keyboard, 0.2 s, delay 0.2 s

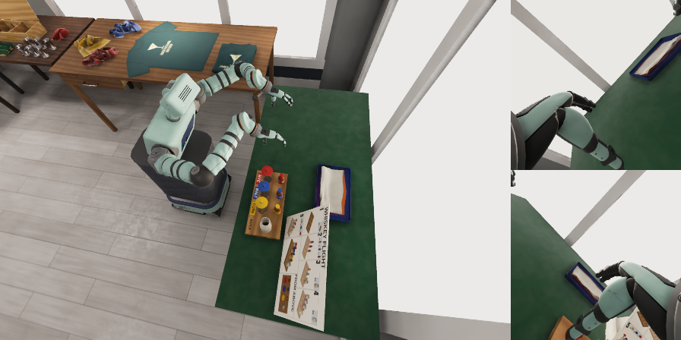R 33 905 645, 26 96 -5, 94 -27 -20, 81, tips 13 -11 103, 18 89 104, 3 90 105. L 83 906 891, 25 97 -4, -95 26 20, 81, tips 12 11 103, 18 -89 104, 4 -89 106. Base. Camera 1129, -5 87 49, 100 6 0

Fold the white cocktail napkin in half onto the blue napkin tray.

R> d1 f1 L> d1 f1 B -9 -1 0.0
